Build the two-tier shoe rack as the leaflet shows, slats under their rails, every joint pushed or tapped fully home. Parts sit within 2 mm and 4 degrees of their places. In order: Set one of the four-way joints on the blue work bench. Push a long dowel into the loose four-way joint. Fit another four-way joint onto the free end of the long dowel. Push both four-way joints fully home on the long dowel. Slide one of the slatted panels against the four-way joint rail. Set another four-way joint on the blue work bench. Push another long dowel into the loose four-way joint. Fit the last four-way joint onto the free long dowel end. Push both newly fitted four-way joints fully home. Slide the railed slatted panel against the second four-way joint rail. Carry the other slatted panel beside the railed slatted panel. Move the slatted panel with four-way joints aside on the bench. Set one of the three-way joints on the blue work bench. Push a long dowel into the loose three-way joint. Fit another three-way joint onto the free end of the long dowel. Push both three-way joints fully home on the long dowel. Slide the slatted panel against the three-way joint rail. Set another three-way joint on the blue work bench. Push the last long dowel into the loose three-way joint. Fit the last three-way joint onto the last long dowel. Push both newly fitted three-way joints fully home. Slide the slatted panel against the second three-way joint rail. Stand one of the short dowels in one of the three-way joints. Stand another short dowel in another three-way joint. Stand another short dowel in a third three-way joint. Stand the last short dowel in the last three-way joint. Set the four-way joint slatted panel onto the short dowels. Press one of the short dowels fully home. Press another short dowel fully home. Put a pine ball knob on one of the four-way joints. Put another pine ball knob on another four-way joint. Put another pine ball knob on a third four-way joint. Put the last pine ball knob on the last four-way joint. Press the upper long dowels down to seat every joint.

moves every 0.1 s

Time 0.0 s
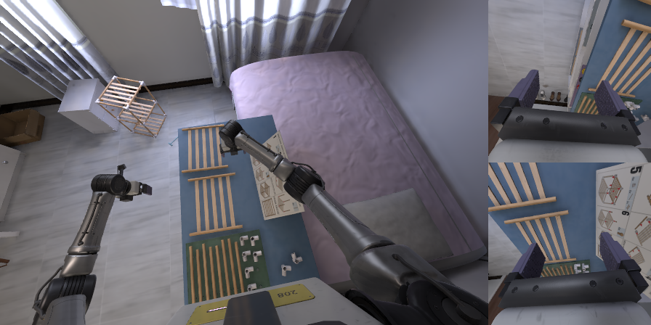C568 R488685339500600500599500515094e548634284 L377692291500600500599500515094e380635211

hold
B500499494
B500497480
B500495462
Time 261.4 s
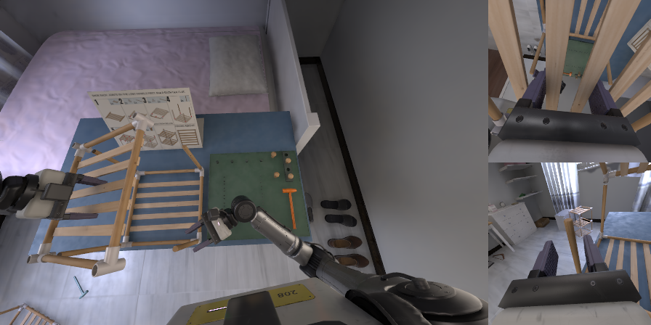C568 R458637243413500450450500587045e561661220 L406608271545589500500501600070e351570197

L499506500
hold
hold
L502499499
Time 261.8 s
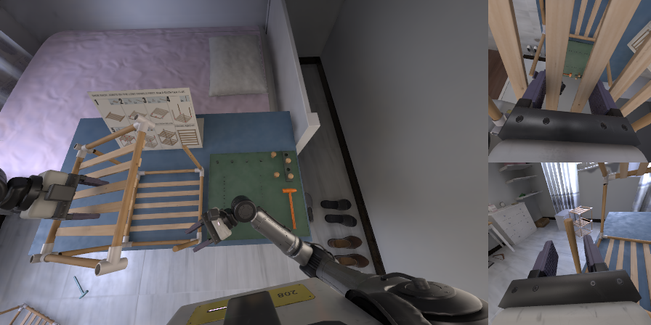C568 R458637243413500450450500587045e561661220 L406609271545589500500501600070e351570197

L504499499
L504499501
L504500503
L506507501500500505500
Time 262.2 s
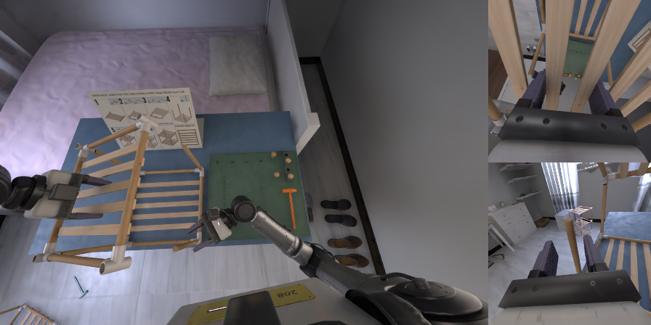C568 R458637243413500450450500587045e561661220 L407609271544590500499501600070e351572198

L509515498500500510500e500509511
L510519499500500512500e501512515
R500499500 L508517502500500512500e501515517
L505516502500501510500
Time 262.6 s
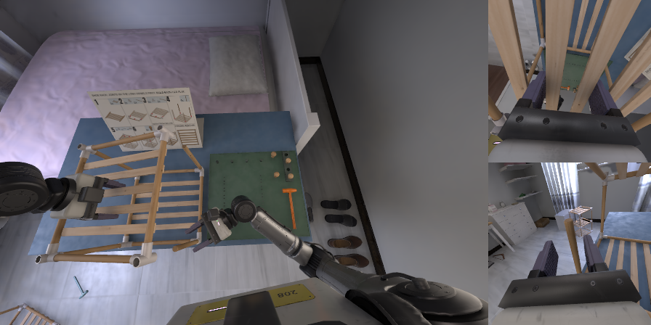C568 R458637243413500450450500587045e561661220 L411617271527596500499500600070e351577204

L502514500500501508500
L501514499500501508500
L501514500501500507500
L502514501501500505500
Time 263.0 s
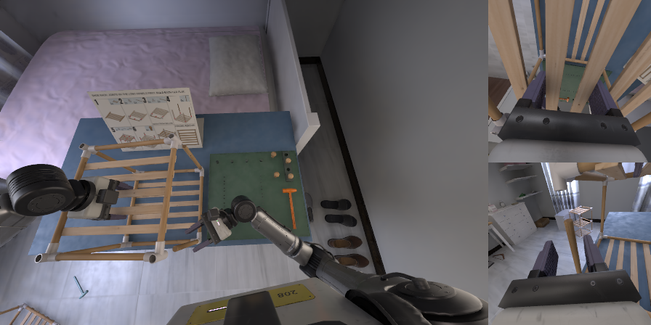C568 R458637243413500450450500587045e561661220 L411623271515599499499501600071e352582208

L501513501501500504500
L501508500
L501503500502500499500
hold
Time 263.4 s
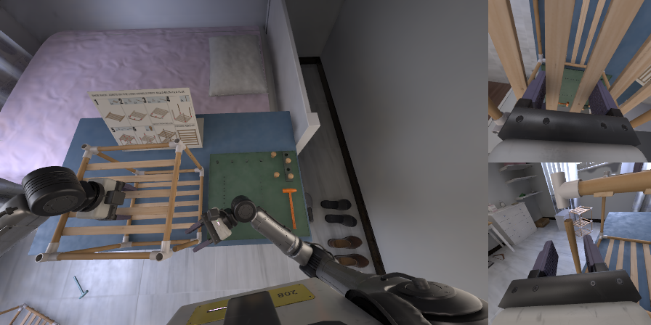C568 R458637243413500450450500587045e561661220 L412626271511599499500501600071e353584210

hold
L499493500502500497500
L498485500502500495500
L495472500501500491500
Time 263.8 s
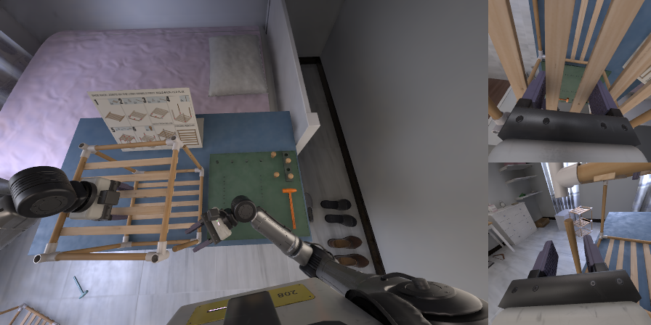C568 R458637243413500450450500587045e561661220 L411622271517599500500500600070e352582208

L494465500501500488500
L495474501501500492500
L498489500
L500498500500500500500
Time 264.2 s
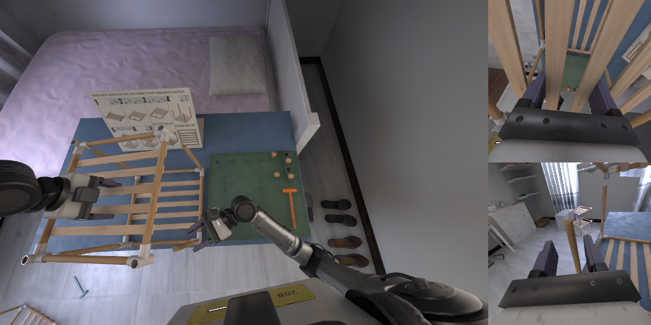C568 R458637243413500450450500587045e561661220 L410614271526596501500499600070e351576204

L500500500
hold
hold
L500500501500500501500
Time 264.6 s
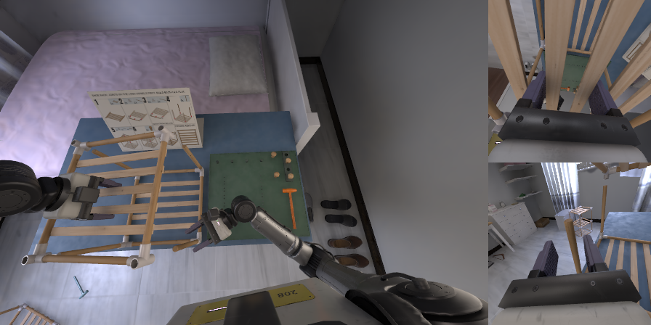C568 R458637243413500450450500587045e561661220 L410614271526596501500499600070e351576204

hold
hold
hold
R498500500 L519495501500500498500
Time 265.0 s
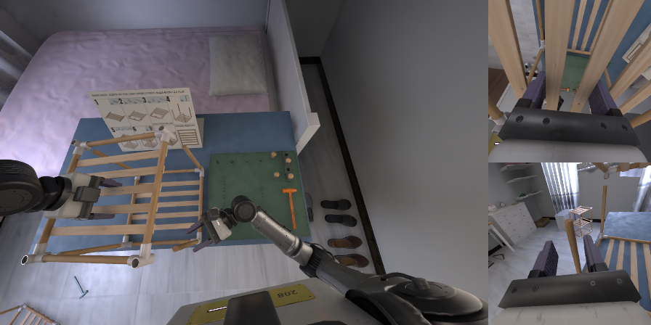C568 R458637243413500450450500587045e561661220 L410614271526597500499500600070e351577204

R497500500500500501500 L540491501500499496500
L550489502501500494500
L546489502502500494500
L528493501
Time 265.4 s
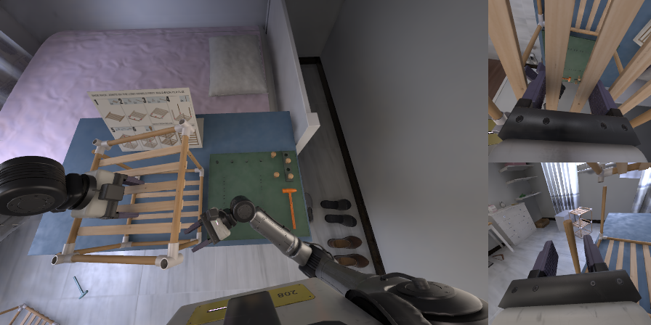C568 R457637243413500450450500587045e560661220 L430610271533594502498499600070e354586217

R499500500 L510497500
hold
hold
hold
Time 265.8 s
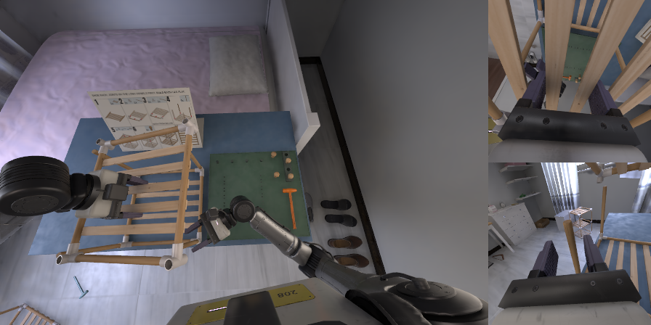C568 R457637243413500450450500587045e560661220 L431609271534594502499499600070e355587220

hold
hold
L484495500500500497500
L468491500501500494500
L459488499501500493500
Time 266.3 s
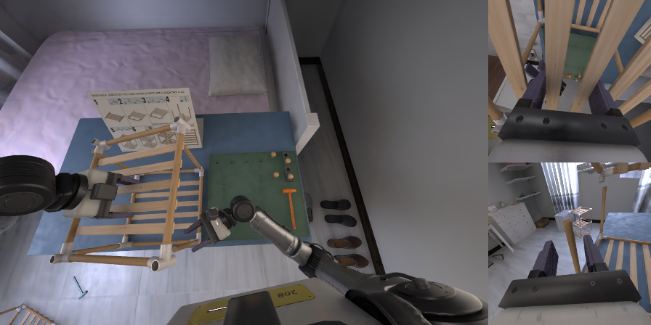C568 R457637243413500450450500587045e560661220 L424608271538592502499499600070e352582212

L460489498500499493500
L461489499500499494500
L464490499501499494500
L477493500
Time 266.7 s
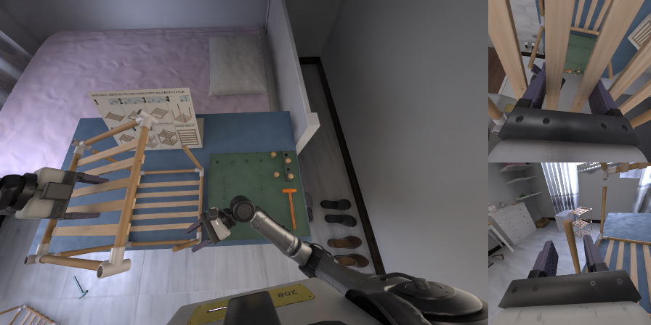C568 R457637243413500450450500587045e560661220 L408603271548588502499498600070e351569197

L492497500
hold
hold
L499499500
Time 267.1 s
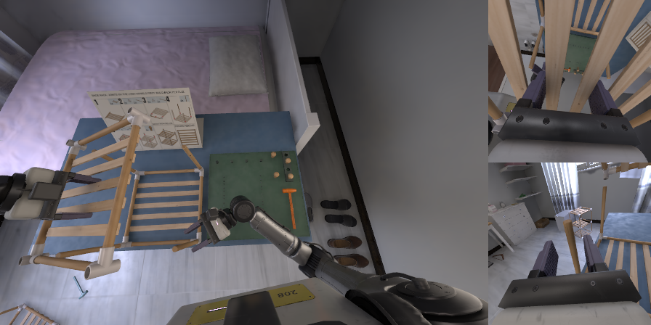C568 R457637243413500450450500587045e560661220 L406603271548588502498498600070e351568195

hold
hold
hold
L499509500
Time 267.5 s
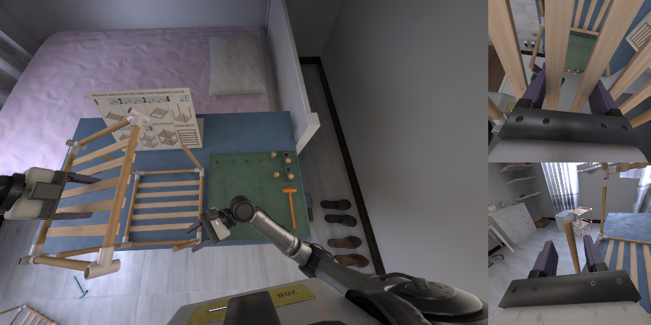C568 R457637243413500450450500587045e560661220 L406603271548588502498498600070e351568195

L499518499500501499500
L499516499
L499507500
hold
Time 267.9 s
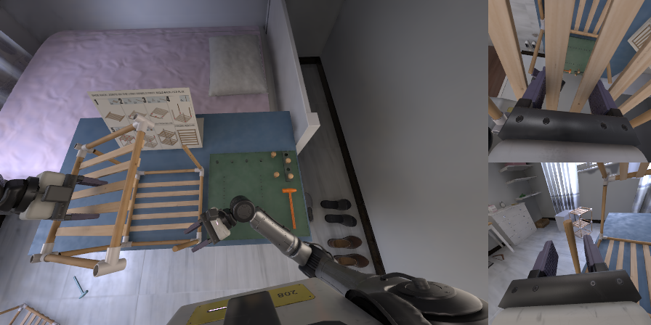C568 R457637243413500450450500587045e560661220 L405609271549587502499499600070e351568195

L500499500
L502499499
L504499498
L504499501
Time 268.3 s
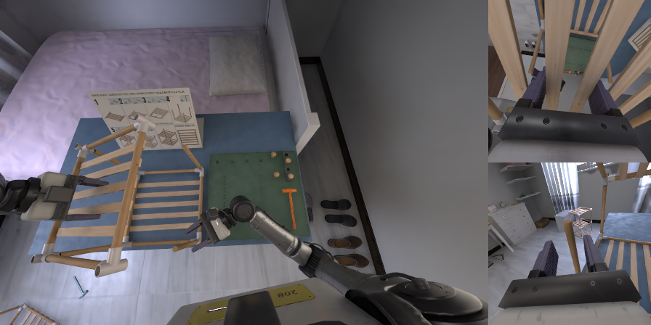C568 R457637243413500450450500587045e560661220 L406609271549587502499499600070e351568195

L504501504500500501500
L506507502500500506500
L509515498500500510500
L509518498500500512500
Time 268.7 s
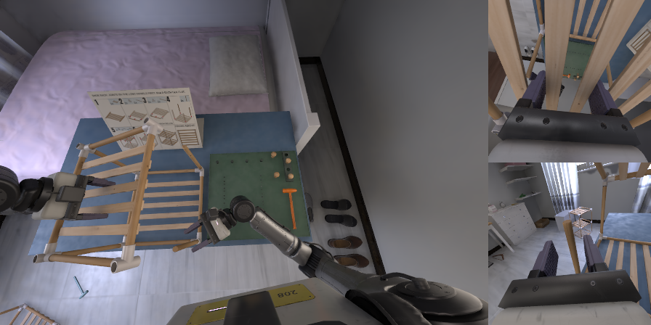C568 R457637243413500450450500587045e560661220 L409612271541591502498499600070e351572198

L507518501500500512500
L505516502500501510500
L503514501500501508500
L502514500500500508500
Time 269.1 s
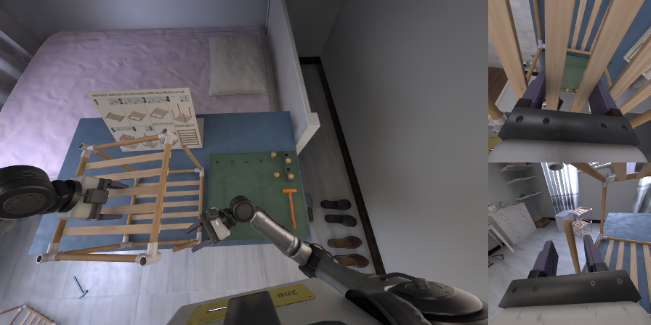C568 R457637243413500450450500587045e560661220 L411620271527596502499498600070e351579204

L501514499500500508500
L501514500500500507500
L500511500500500505500
L500506500
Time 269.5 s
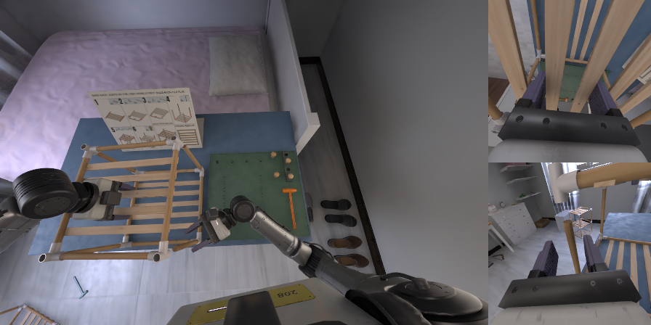C568 R457637243413500450450500587045e560661220 L412626271516599502499499600070e352583207

hold
hold
hold
R490500494500500500489 L500502500500500501500
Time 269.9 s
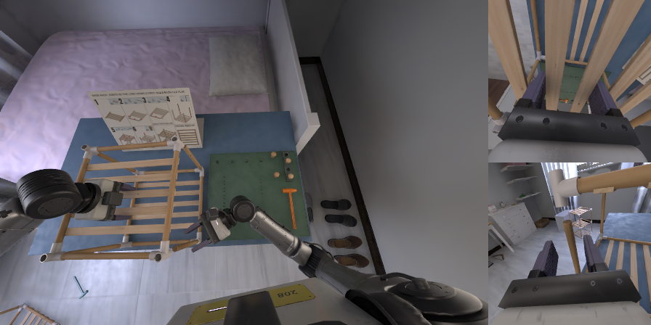C568 R457637243413500450450500587045e560661220 L412626271516599502499499600070e352584207

R480500488 L500505500500500502500
R475500485 L500505500500500502500
R477499487 L499504500501500502500
R486500492 L500503500
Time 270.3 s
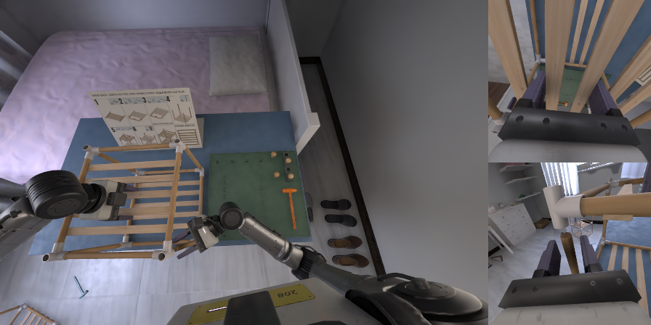C568 R447637238414499450450500586034e553661218 L412629271512599502499498600070e353585208

R494500496500500499464
L500499501500500500500
R500500500500500500500
hold
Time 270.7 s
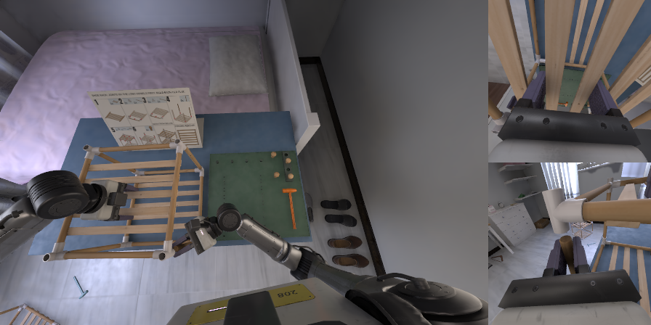C568 R446637237414500450450500586014e552661218 L412629271512599502499498600070e353585208

hold
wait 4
L500498500
hold
L499499500500500501500
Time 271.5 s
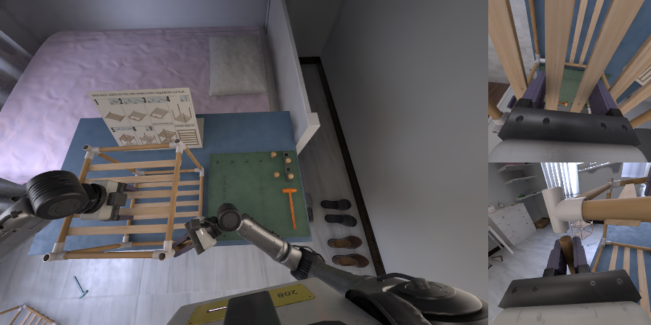C568 R446637237414500450450500586014e552661218 L412629271513599502499498600070e353585208

hold
R499500498501500500500 L500500500
R497500494504500499500 L500501500500500502500
R497500493504500498500 L500503500501500503500
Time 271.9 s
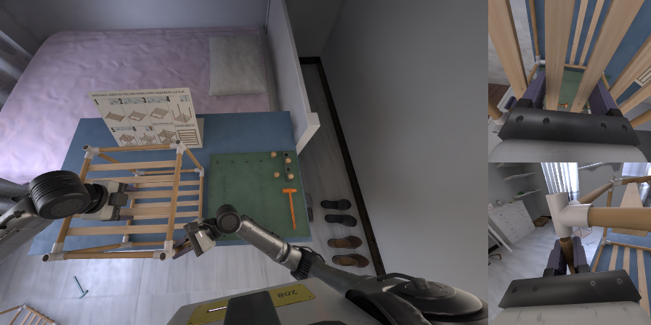C568 R446637235414503450450498586014e552661218 L412629271510599502499498600070e353586209

R498500496 L500504500501500503500
R498500499 L501503500501500502500
R496500500500500498500
R498500500500500499500
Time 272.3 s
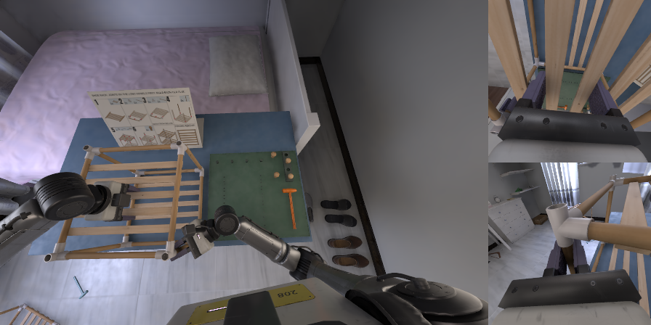C568 R444637235414505450450498586014e551661218 L412631271508600503499497600070e353587209

R505500501500500503500
R505500501500500503500 L500499500
R498500501500500499500
hold
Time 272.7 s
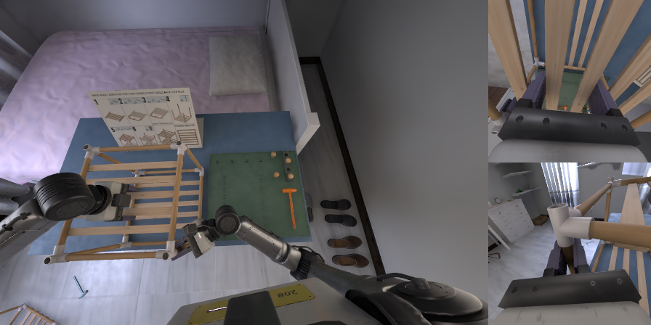C568 R445637235414504450450498586014e552661218 L412631271508600503499497600070e353587209

R502500501500500501500
R504500501
R498500501500500499500
hold
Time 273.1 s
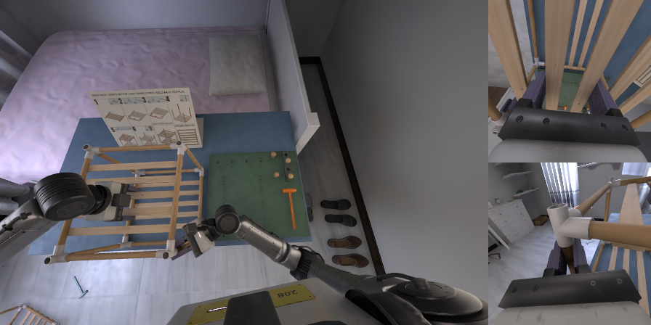C568 R445637236414504450450499586014e552661219 L412631271508600503499497600070e353587209

R502500501500500501500
hold
R498500500500500499500
R496500501 L498499500500501501500
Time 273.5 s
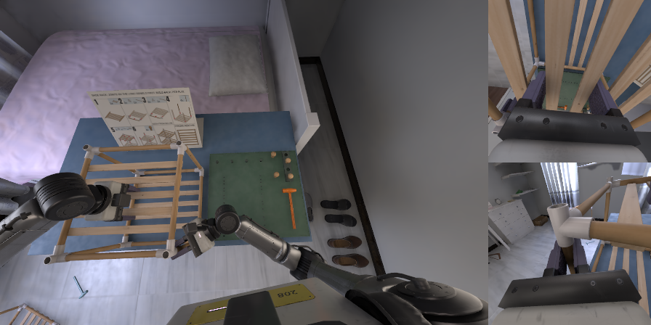C568 R445637236414504450450499587014e552661219 L412631271508600503499497600070e353587209

R502500501499500501500e501500496
R504500501
R498500500500500499500
R496500501
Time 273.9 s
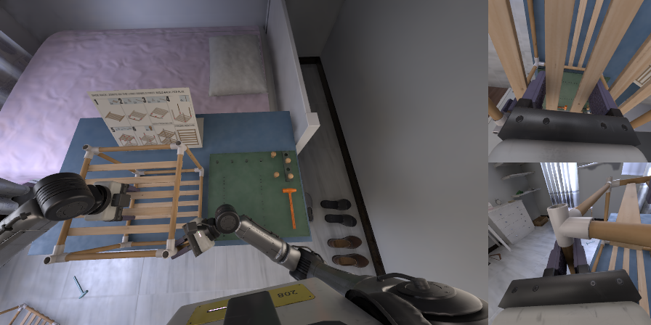C568 R445637236414503450450499587014e551661218 L412631271508600503499497600070e353587209

R502500501499500501500
R506500501500500503500
R502500499501500500500
R498500498
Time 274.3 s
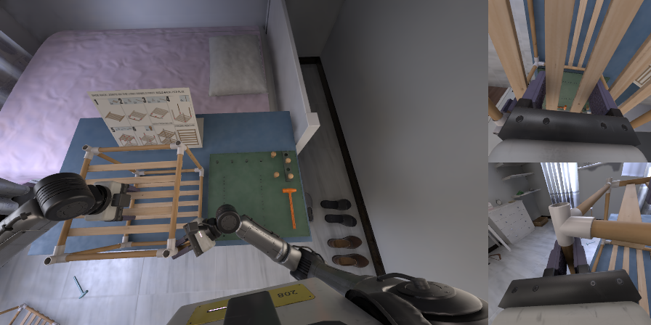C568 R445637236413503450450499587014e552661218 L412631271508600503499497600070e353587209

hold
hold
hold
hold
R500500500500500500522
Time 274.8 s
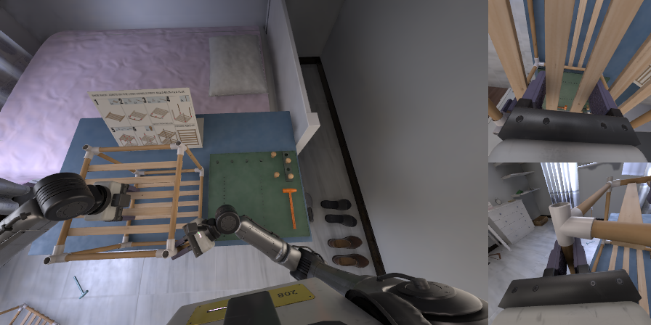C568 R445637236413503450450498587014e552661218 L412631271508600503499497600070e353587209

hold
hold
hold
hold
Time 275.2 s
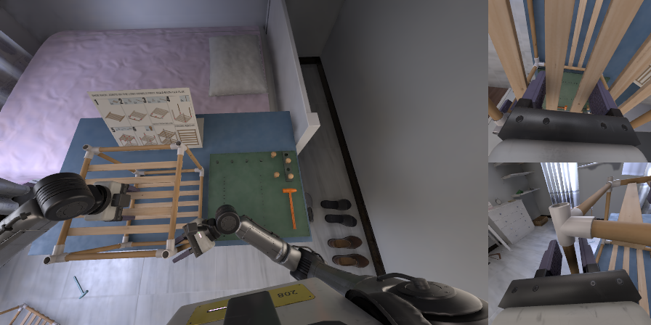C568 R445637236413503450450498587036e552661218 L412631271508600503499497600070e353587209

hold
hold
hold
R512500508
R526500517500500500509
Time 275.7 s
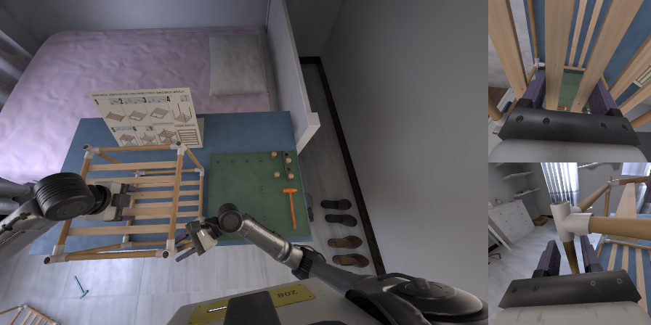C568 R449637238413503450450498587036e553661219 L412630271508600503499497600070e353587209

R537500528
R540500536e527500517
R539500545e524498523
R536500552e520496530
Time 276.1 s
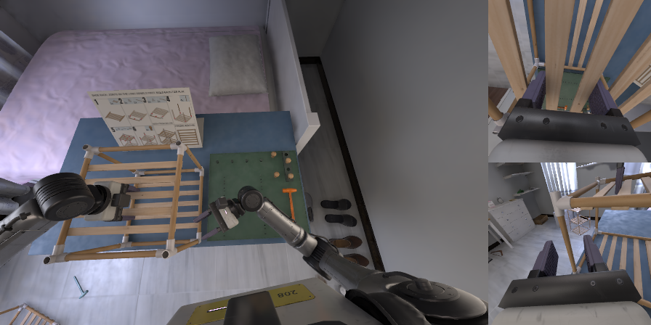C568 R466637254413503450450498587045e565661226 L412630271508600503499497600070e353587209

R527500560499500500500
R517500564
R508500566499500501500
R503500567
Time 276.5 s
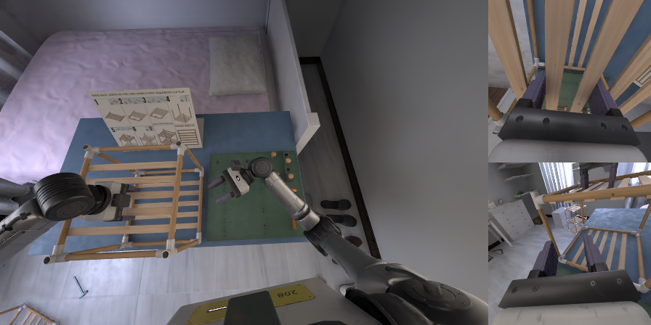C568 R473637281413502450450499587045e567658244 L412631271508600503499497600070e353587209

R498500567
R493500566499500500500
R485500564
R478500561
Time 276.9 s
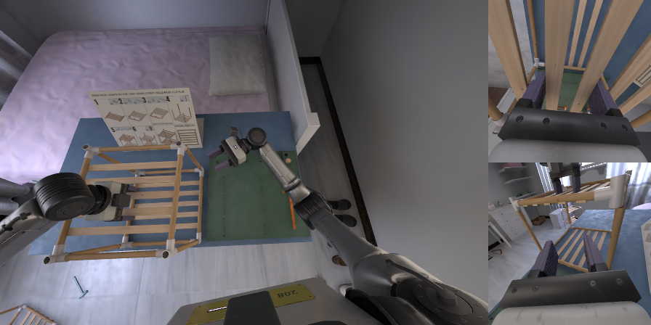C568 R470637309414500449449500586045e559649264 L412631271508600503499497600070e353587209

R470500552
R466500540500501500500
R467501521
R472501506
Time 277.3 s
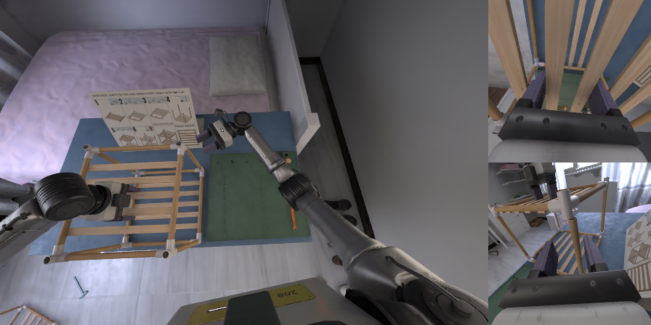C568 R457637324414500450450500586045e544638279 L412631271508600503499497600070e353587209

R483502499
hold
R499501500
hold
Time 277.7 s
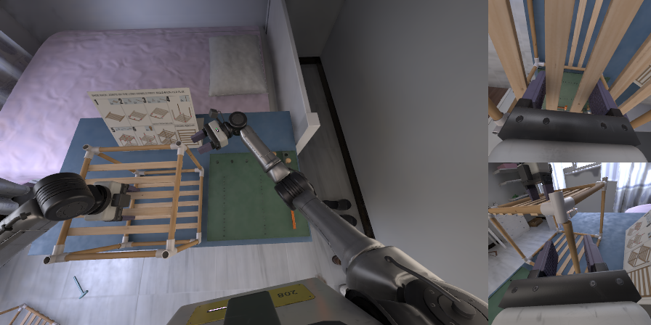C568 R454637324413500450450500587045e540636279 L412631271508600503499497600070e353587209

hold
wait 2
R491500494500500500489
R481500489
R476500486
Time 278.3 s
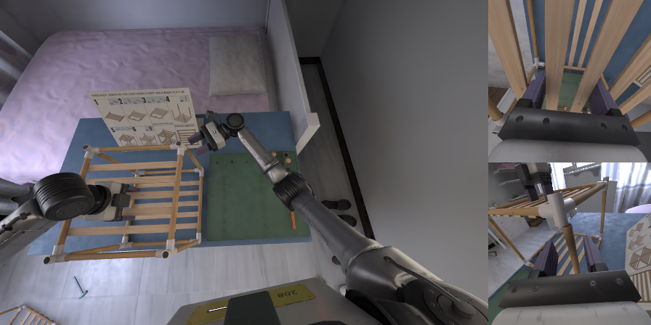C568 R451637322413500450450500587041e538636278 L412631271508600503499497600070e353587209

R478500487500500500460
R486500492
R494500497
R499500500
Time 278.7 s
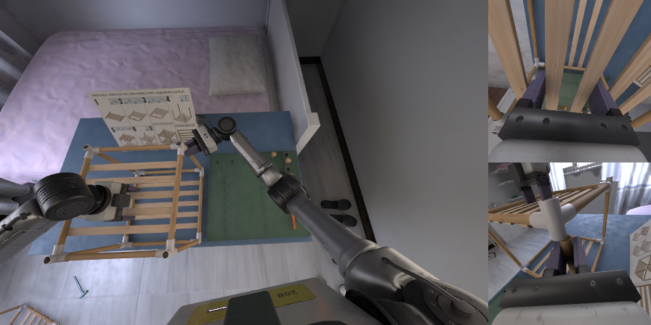C568 R444637318413500450450500587015e534636277 L412631271508600503499497600070e353587209

R500500500
hold
hold
hold
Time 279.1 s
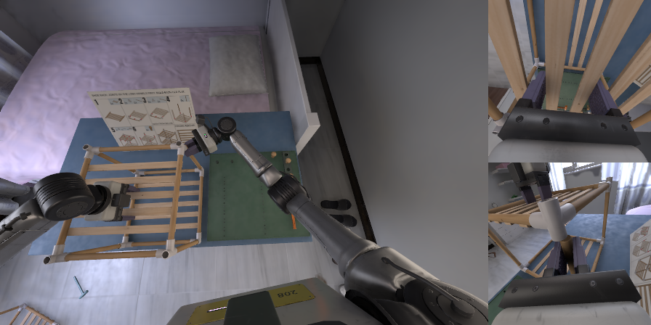C568 R444637318413500450450500587014e534636277 L412631271508600503499497600070e353587209

R498500498501500499500 L500500500499500501500
R497500495502500499500 L500501500499500502500
R502500496502500501500 L500502500
R506500498501499503500 L500503499499500502500
